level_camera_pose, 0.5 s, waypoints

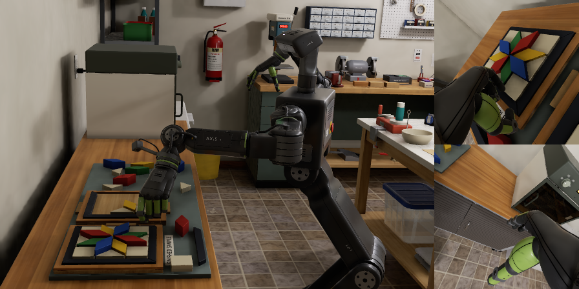R 209 354 2304, 1 100 0, -100 1 6, 96, tips 15 -12 123, 21 106 124, 4 106 125, -13 107 122, -28 104 102. L -150 560 1333, 0 100 0, 34 0 94, 22, tips 16 -21 106, 17 -72 108, 6 -44 74, -10 -40 66, -22 -40 58. Base. Camera 615, 1 25 97, 100 -4 0
R552589826501600500400501506096t500500500i500500500m500500500r500500500l500500500 L463640583500600500534500594022t500500500i500500500m500500500r500500500l500500500 B500500500

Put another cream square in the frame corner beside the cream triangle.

L483642546501600499492501600022l501501502
